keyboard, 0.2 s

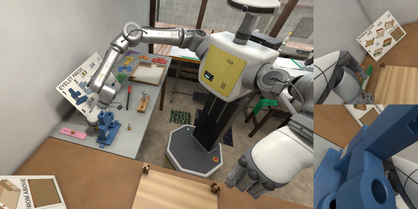R -290 694 504, -13 99 9, -57 0 -82, 8, tips 16 34 134, 17 68 135, 7 47 75, -11 44 66. L 206 324 122, 0 100 0, 85 0 52, 22, tips 14 -24 134, 16 -78 135, 7 -47 80, -11 -43 72. Base. Camera 712, 5 69 72, 100 -7 0

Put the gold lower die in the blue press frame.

R> r1 x8 thumb -2 1 0 index 1 -1 1 middle 0 0 -3 ring 0 1 -3
